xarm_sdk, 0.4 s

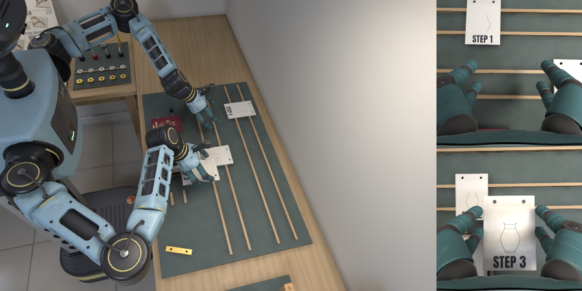R 484 -148 912, 51 -1 -86, -1 -100 0, 73, tips 19 -45 131, 19 45 131, -19 48 131, -19 -48 131. L 563 95 891, 57 0 -82, -1 -100 0, 88, tips 19 53 131, 19 -52 131, -19 -53 131, -19 52 132. Base. Camera 384 -607 1711, 17 55 -82, 97 -23 5
right.set_servo_cartesian([483.6, -148.0, 912.2, 179.9, -30.5, -0.8])
right.set_gripper_position(558)
right.move_thumb(18.6, -45.0, 130.7)
right.move_index(18.6, 44.6, 131.1)
right.move_middle(-18.6, 48.1, 131.1)
right.move_ring(-18.6, -48.1, 131.0)
left.set_servo_cartesian([563.1, 94.5, 891.3, 179.8, -34.8, -0.2])
left.set_gripper_position(672)
left.move_thumb(18.6, 52.6, 131.4)
left.move_index(18.6, -51.8, 130.6)
left.move_middle(-18.6, -52.7, 130.9)
left.move_ring(-18.6, 52.4, 131.6)
base.move(0.0, 0.0, 0.0)

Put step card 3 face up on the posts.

right.set_servo_cartesian([417.0, -58.9, 911.3, 180.3, -23.8, -0.6])
right.set_gripper_position(561)
right.move_thumb(18.6, -45.2, 130.7)
right.move_index(18.6, 45.7, 131.0)
right.move_middle(-18.6, 36.8, 130.9)
right.move_ring(-18.6, -37.0, 130.9)
left.set_servo_cartesian([563.1, 94.7, 891.3, 179.8, -34.8, -0.2])
left.set_gripper_position(674)
left.move_thumb(18.6, 52.9, 131.5)
left.move_index(18.6, -52.7, 131.1)
left.move_middle(-18.6, -53.1, 131.7)
left.move_ring(-18.6, 52.8, 131.5)
base.move(-0.2, -0.2, 0.0)
